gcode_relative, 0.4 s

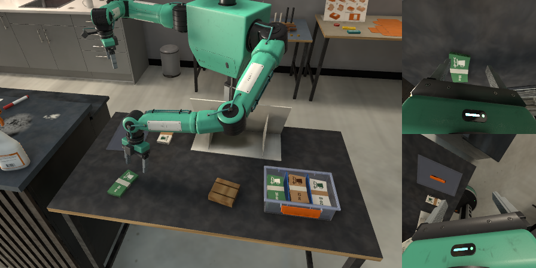R 424 -419 323, 0 -1 -100, -39 -92 1, 110. L 673 -2 65, 20 3 -98, -12 99 1, 86. Base. Camera 1097 734 893, -58 -51 -64, -64 77 -2

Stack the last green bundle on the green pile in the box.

T1 G91 G1 X-0.2 Y0.2 Z0.2
T2 G91 G1 X11.7 Y-21.9 Z-3.5 A0.4 B-1.0 C5.1 S85.7
